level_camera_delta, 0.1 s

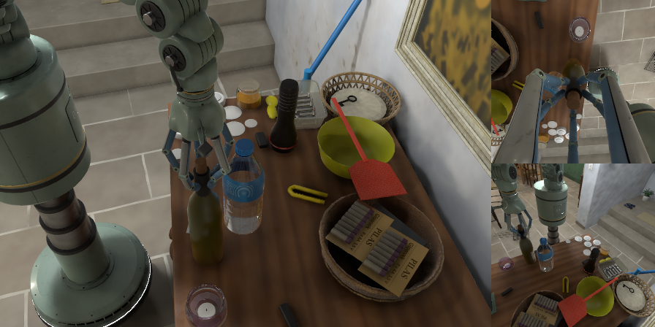R -71 625 546, 0 100 0, -75 0 67, 31, tips 0 -22 192, 20 -7 192, 13 18 192, -12 17 192, -20 -7 192. Camera 902, 1 73 68, 100 -2 0

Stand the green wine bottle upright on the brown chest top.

R500500500500500500491t500505500i494502500m497496500r504495500l505502500
